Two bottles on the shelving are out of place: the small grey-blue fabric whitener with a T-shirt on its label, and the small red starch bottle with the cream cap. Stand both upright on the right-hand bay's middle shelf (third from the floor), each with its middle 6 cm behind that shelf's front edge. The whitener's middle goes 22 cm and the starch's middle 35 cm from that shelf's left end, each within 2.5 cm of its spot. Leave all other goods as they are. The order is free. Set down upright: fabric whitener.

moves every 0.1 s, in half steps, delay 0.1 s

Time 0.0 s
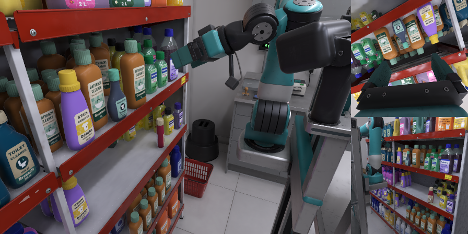C527 R507533400418549531455479413094e587496435

hold
R492502503494504501500
R483506508482512502497
R468512514466522504500
R456518520453532508500
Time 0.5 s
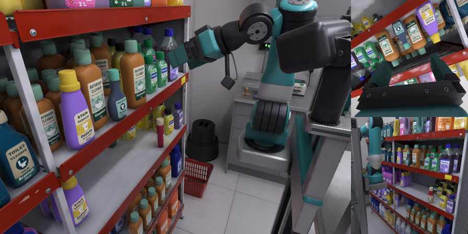C527 R505534401420550531450471418091e588496435

R447522527443540509500
R446522531437544510495
R452522534435542512500
R456522536433544515497
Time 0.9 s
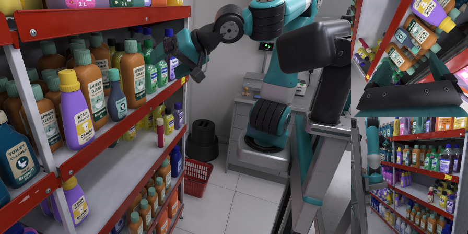C527 R494538407425559531434440454086e590495429

R461522539431544515500
R465520539431542513497
R471518542433540513500
R475516544433540513497
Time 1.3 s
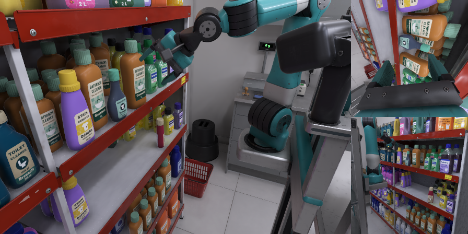C527 R486543415428565524435424510080e592495425

R482516547431542511500
R488514548431540511496
R492512547431540509500
R496510549429540509496
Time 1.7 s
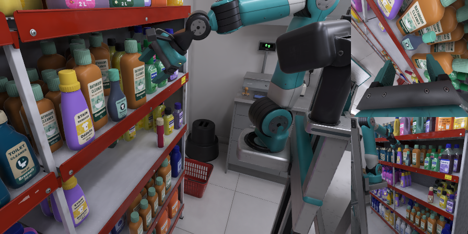C527 R482547426428568510455442568073e594495420

R498508545430536507500
R497506543432534507497
R490504536442528503500
R483502528452522502500
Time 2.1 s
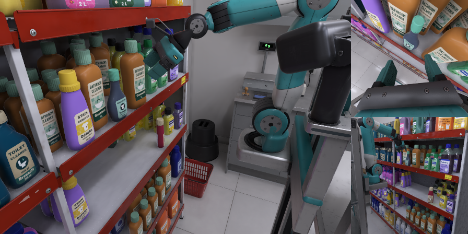C527 R481548434426567497476477594066e592495417

R472502518466514502500
R463502509478508501500
R462500501488504500500
R471500496496502501497
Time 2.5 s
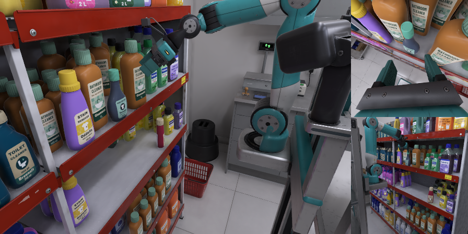C527 R475548438425565489485499599066e583495419

R483500496
R490500497
hold
hold
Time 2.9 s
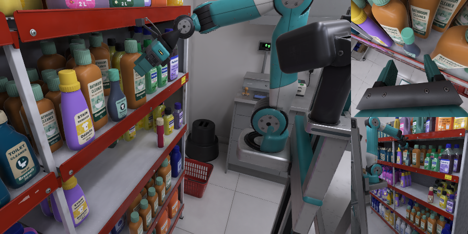C527 R471548437424565489486500599063e579495421

R500500500
hold
R500500500500500500496
R492504499
R476512499500500500495
R459518497
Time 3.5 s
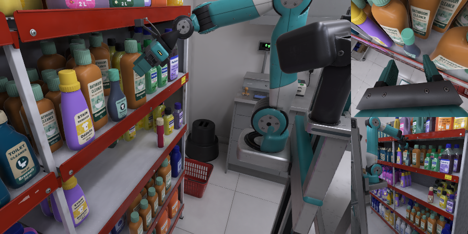C527 R470549437424565489486500599054e579495421

R451522496
R447520495
R443518493
R447512493
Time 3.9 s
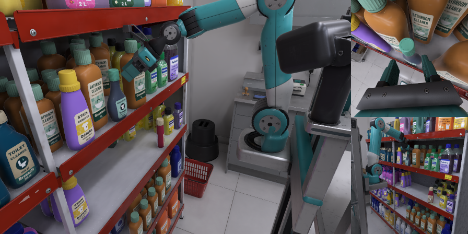C527 R459553436425565489486500599054e569495424

R457508493500500500497
R467504494
R475504497
R488502498
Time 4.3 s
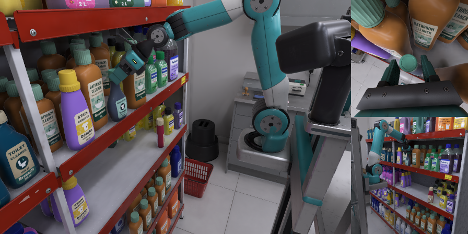C527 R450555435425565489486500599051e561497426

R494500499
hold
R500500500500500500473
hold
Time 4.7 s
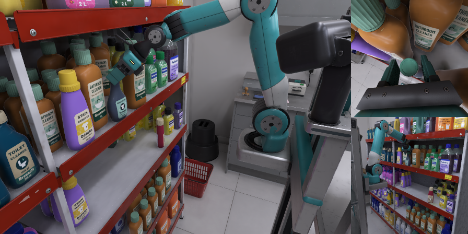C527 R449555435425565489486500599051e559498426

hold
hold
hold
R500494500
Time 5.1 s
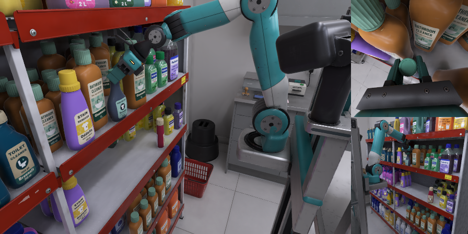C527 R449555435425565489486500599033e559498426

R500484500
R500472500
R502466500
R502472500
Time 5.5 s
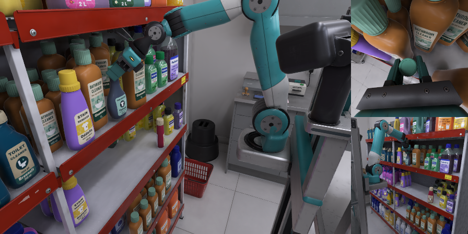C527 R449551435425565489486500599032e560497426

hold
hold
hold
R502498500
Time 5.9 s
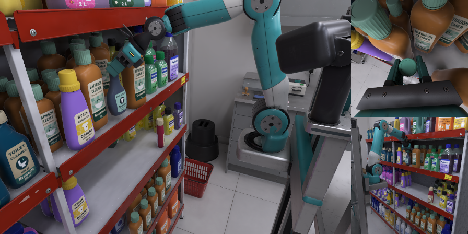C527 R449549435425565489486500599032e561497426

R515498494
R534496485
R559494474
R575496468
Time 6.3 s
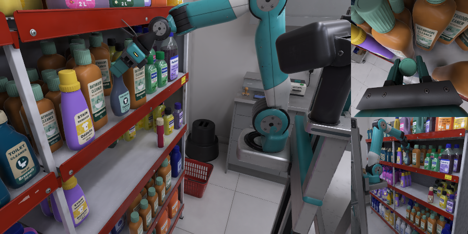C527 R456549432424565489486500599032e567496423

R578502464
R574512464
R562536466500502500500
R545562470500506500500
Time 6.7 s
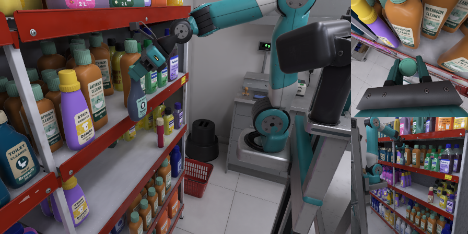C527 R470551425424564490486500599032e580495420

R527586472500508500500
R511596478500508500500
R498604484500508498500
R488608487500510498500
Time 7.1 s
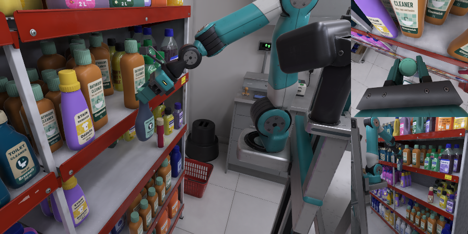C527 R475569420424564494492500600032e580495420

R483604490500510500500
R477604493500508500500
R473600495500508500500
R467600496500508500500
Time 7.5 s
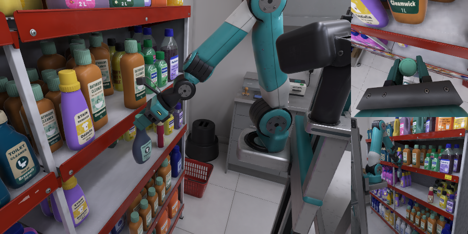C527 R471592418424565499498500600032e560497420

R463598497500508500500
R458598499500508500500
R454594502500508500500
R448590503500506500500
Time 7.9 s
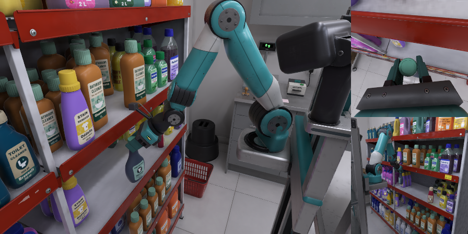C527 R461616418424565504505500600032e530511416

R440588504500506500500
R434580506500506500500
R432566507500506500500
R433550509
